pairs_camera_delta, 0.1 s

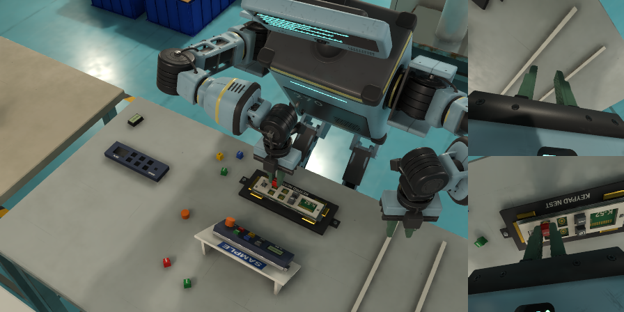R 112 62 1263, 3 67 75, 85 38 -37, 13. L 368 167 1060, 3 66 75, 100 2 -6, 30. Base. Camera 1042, -3 -66 -75

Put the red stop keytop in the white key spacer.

R: position x=+0 y=+2 z=+2 grip=-5 | L: position x=+0 y=+0 z=+0 | base forward=+0 left=+0 turn_left=+0.0
